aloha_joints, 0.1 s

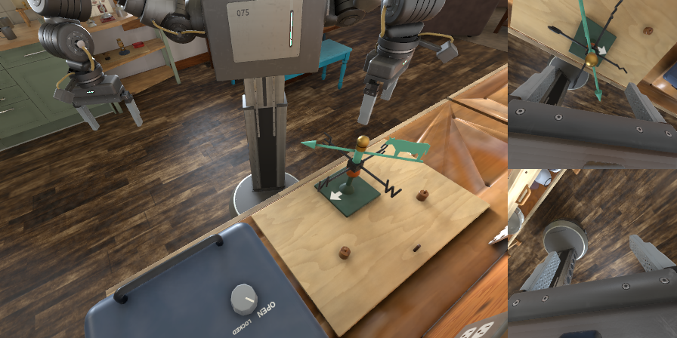R joints -20 129 20 128 -62 25 148, 379 -429 302, 0 0 -100, 0 -100 0, 110. L joints 136 29 -123 117 -64 31 -141, 463 224 341, 0 0 -100, 71 -71 0, 110. Torso joints 841. Camera 936 -57 679, -67 -2 -74, 5 100 -7
[2.381, 0.502, -2.152, 2.045, -1.124, 0.549, -2.463, 1.00, -0.349, 2.248, 0.345, 2.241, -1.086, 0.428, 2.587, 1.00, 0.841]

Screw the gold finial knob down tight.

done
